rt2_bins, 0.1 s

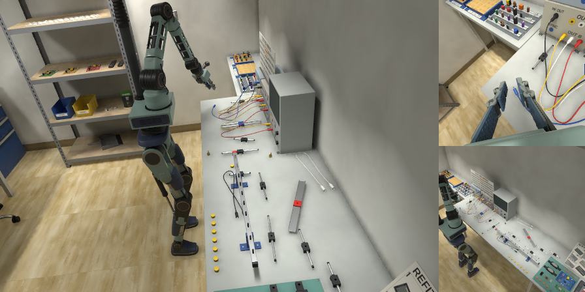R 323 434 160, 35 50 -79, 82 -57 0, 26. Base. Camera 342 -1589 994, -1 84 -55, 99 -6 -10

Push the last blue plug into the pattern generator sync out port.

0 128 128 114 130 127 138 207 128 128 128
